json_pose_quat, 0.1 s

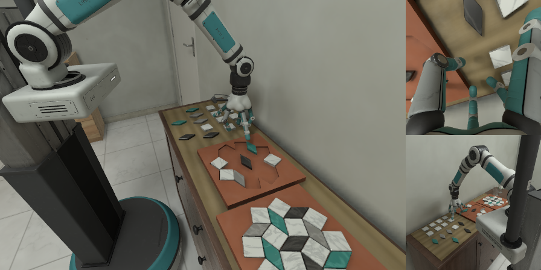R 635 104 865, -4 -2 -100, 88 47 -5, 59, tips 0 -38 146, 112 -36 130, 22 30 147, -22 30 147, -113 -37 129. Base. Camera 486 -600 1315, 0 82 -57, 100 -4 -6
{"arm": {"position": [0.635, 0.104, 0.865], "rotation": [0.013, -0.514, -0.857, 0.022], "gripper": 0.059, "thumb": [0.000, -0.038, 0.146], "index": [0.112, -0.036, 0.130], "middle": [0.022, 0.030, 0.147], "ring": [-0.022, 0.030, 0.147], "little": [-0.113, -0.037, 0.129]}, "base": [0.000, 0.000, 0.000]}

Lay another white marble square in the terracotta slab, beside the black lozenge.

{"arm": {"position": [0.657, 0.152, 0.860], "rotation": [0.006, -0.536, -0.844, 0.011], "thumb": [0.000, -0.038, 0.147], "index": [0.113, -0.036, 0.129], "middle": [0.022, 0.030, 0.146]}}
